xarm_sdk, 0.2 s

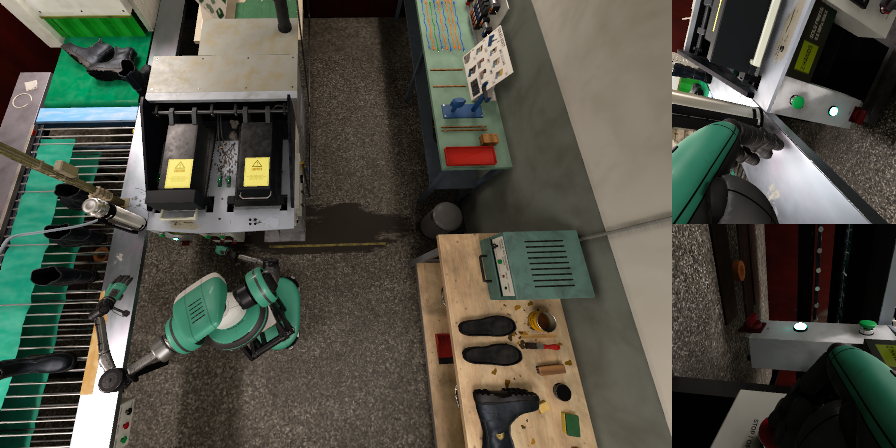R 582 23 547, 78 -9 -62, 24 96 16, 0, tips 21 44 80, 18 47 124, 7 44 74, -10 40 66, -22 38 60. L 482 488 922, 32 29 -90, -67 74 0, 96, tips 15 12 123, 21 -106 124, 4 -106 125, -12 -106 122, -28 -105 102. Base. Camera -161 -474 2448, 23 -15 -96, -52 -86 1
right.set_servo_cartesian([582.0, 22.9, 547.5, 165.6, 50.2, 154.9])
right.set_gripper_position(0)
right.move_thumb(21.1, 43.9, 80.5)
right.move_index(17.8, 46.6, 124.2)
right.move_middle(6.5, 43.8, 74.1)
right.move_ring(-9.9, 40.5, 66.3)
right.move_little(-22.0, 38.4, 59.8)
left.set_servo_cartesian([481.8, 487.6, 921.8, -179.9, 25.7, -138.0])
left.set_gripper_position(850)
left.move_thumb(15.4, 12.1, 123.0)
left.move_index(21.4, -105.8, 124.2)
left.move_middle(4.0, -106.3, 125.3)
left.move_ring(-12.5, -106.5, 121.7)
left.move_little(-28.4, -104.7, 102.0)
base.move(0.0, 0.0, 0.0)

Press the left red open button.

right.set_servo_cartesian([593.0, 15.9, 548.2, 165.8, 50.5, 154.7])
right.move_thumb(21.6, 44.7, 80.8)
right.move_index(17.6, 47.7, 124.7)
right.move_middle(6.4, 43.3, 74.5)
right.move_ring(-9.9, 40.4, 66.2)
right.move_little(-22.0, 38.4, 59.7)
left.set_servo_cartesian([481.9, 487.7, 921.9, -179.9, 25.7, -138.0])
left.move_thumb(15.6, 11.8, 123.6)
left.move_index(21.2, -106.5, 123.9)
left.move_middle(3.9, -106.8, 125.4)
left.move_ring(-12.4, -106.1, 121.8)
left.move_little(-28.0, -104.1, 102.6)
base.move(-0.4, 0.1, 0.0)
